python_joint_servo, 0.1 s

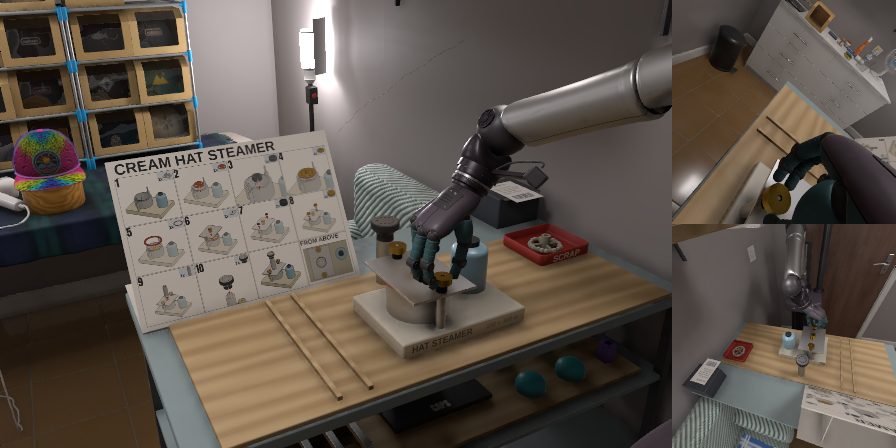R joints 8 18 11 97 37 67 -101, 477 126 131, 1 0 -100, 3 100 0, 31, tips 15 23 124, 24 70 125, 6 69 125, -10 41 66, -21 39 59. Torso joints 593. Base. Camera -161 690 586, 79 -47 -40, -52 -85 -2
arm.servo_j([0.136, 0.313, 0.198, 1.685, 0.643, 1.165, -1.756])
arm.gripper.move(0.031)
arm.move_thumb(0.015, 0.023, 0.124)
arm.move_index(0.024, 0.070, 0.125)
arm.move_middle(0.006, 0.069, 0.125)
arm.move_ring(-0.010, 0.041, 0.066)
arm.move_little(-0.021, 0.039, 0.059)
torso.move(0.593)
base.move(0.000, 0.000, 0.000)

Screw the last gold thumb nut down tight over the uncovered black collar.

arm.servo_j([0.125, 0.482, 0.273, 1.457, 0.462, 1.500, -2.070])
arm.move_thumb(0.015, 0.024, 0.124)
arm.move_middle(0.006, 0.068, 0.125)
